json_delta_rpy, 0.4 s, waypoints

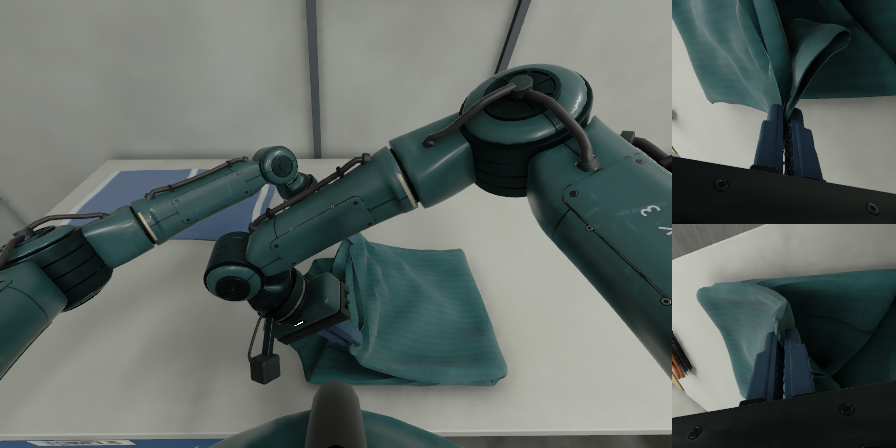R 324 -22 918, -1 -63 -78, -1 78 -63, 4. L 533 -26 919, 0 -61 -79, 51 68 -52, 4. Base. Head 0 42. Camera 113 0 1334, 74 0 -67, 0 -100 0

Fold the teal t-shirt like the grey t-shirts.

{"right": {"position": {"x": -19.3, "y": 7.2, "z": -15.0}, "rotation": {"roll": -1.6, "pitch": 0.0, "yaw": 0.4}, "grip": 0.01}, "left": {"position": {"x": -19.5, "y": 11.0, "z": -16.1}, "rotation": {"roll": -1.3, "pitch": 9.3, "yaw": 11.3}, "grip": 0.02}, "head": {"pan": 0.0, "tilt": -0.1}}
